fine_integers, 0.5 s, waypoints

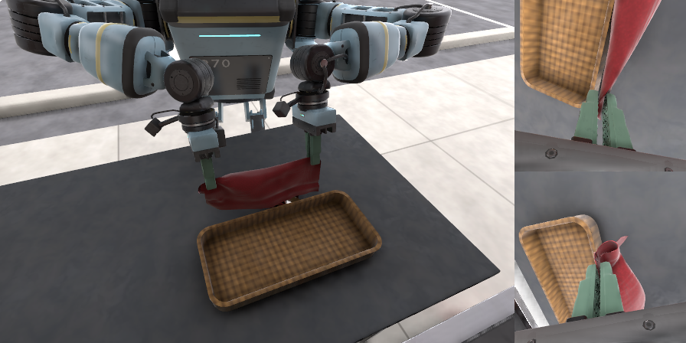R 586 -60 137, 35 8 -93, -90 -24 -36, 3. L 528 179 137, 36 9 -93, -90 -23 -37, 7. Base. Camera 960 -3 552, -69 8 -72, 9 100 2
58580,-5969,13712,-22446,17380,-3335,298,52776,17945,13706,-22285,17315,-3351,737,0,0,0

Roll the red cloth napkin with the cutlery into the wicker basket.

64892,-2880,12053,-21096,16340,-4689,0,59100,21008,12030,-20942,16292,-4713,740,-8,-7,-2
